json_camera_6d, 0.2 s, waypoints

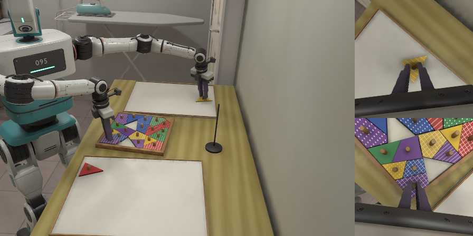R -305 83 1400, 6 83 56, 54 44 -71, 12. L 151 -130 1799, 12 76 63, 71 38 -59, 24. Base. Camera 832, 4 -86 -51
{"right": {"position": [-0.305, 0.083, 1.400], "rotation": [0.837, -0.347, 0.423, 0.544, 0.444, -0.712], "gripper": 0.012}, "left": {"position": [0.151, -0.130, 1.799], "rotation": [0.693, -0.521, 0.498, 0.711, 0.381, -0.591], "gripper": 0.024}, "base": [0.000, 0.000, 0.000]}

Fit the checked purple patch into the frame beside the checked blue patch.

{"right": {"position": [-0.305, 0.086, 1.402], "rotation": [0.831, -0.354, 0.430, 0.554, 0.439, -0.708], "gripper": 0.000}, "left": {"position": [0.150, -0.124, 1.803], "rotation": [0.693, -0.519, 0.500, 0.711, 0.380, -0.591], "gripper": 0.024}, "base": [0.000, 0.000, -0.001]}
